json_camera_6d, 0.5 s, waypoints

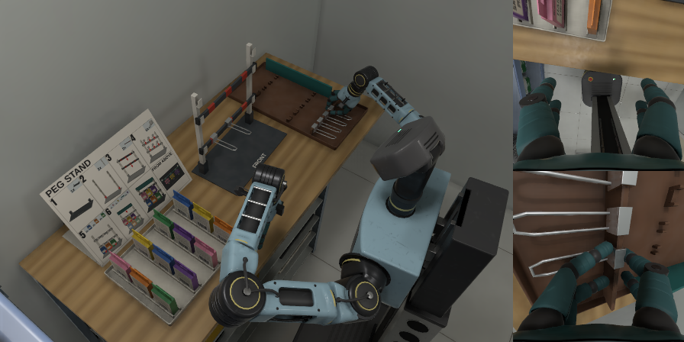R 324 -243 1759, -31 42 85, -75 -66 5, 9, tips 31 10 122, 19 35 134, -19 43 131, -19 8 119. L 22 146 1224, -3 57 82, 45 -72 52, 112, tips 19 66 131, 19 -66 131, -19 -66 131, -19 66 131. Base. Camera 2015, 0 -63 -77
{"right": {"position": [0.324, -0.243, 1.759], "rotation": [-0.585, 0.625, -0.517, -0.751, -0.658, 0.054], "gripper": 0.009, "thumb": [0.031, 0.010, 0.122], "index": [0.019, 0.035, 0.134], "middle": [-0.019, 0.043, 0.131], "ring": [-0.019, 0.008, 0.119]}, "left": {"position": [0.022, 0.146, 1.224], "rotation": [-0.891, -0.385, 0.238, 0.452, -0.723, 0.522], "gripper": 0.112, "thumb": [0.019, 0.066, 0.131], "index": [0.019, -0.066, 0.131], "middle": [-0.019, -0.066, 0.131], "ring": [-0.019, 0.066, 0.131]}, "base": [0.000, 0.000, 0.000]}

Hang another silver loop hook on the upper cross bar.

{"right": {"position": [0.325, -0.254, 1.747], "rotation": [-0.585, 0.625, -0.516, -0.751, -0.658, 0.055], "gripper": 0.000, "thumb": [0.030, 0.011, 0.122], "index": [0.019, 0.022, 0.134], "middle": [-0.019, 0.043, 0.131], "ring": [-0.019, 0.007, 0.119]}, "left": {"position": [0.022, 0.145, 1.225], "rotation": [-0.892, -0.385, 0.239, 0.452, -0.723, 0.522], "gripper": 0.112, "thumb": [0.019, 0.066, 0.131], "index": [0.019, -0.066, 0.131], "middle": [-0.019, -0.066, 0.131], "ring": [-0.019, 0.066, 0.131]}, "base": [0.000, 0.000, 0.000]}
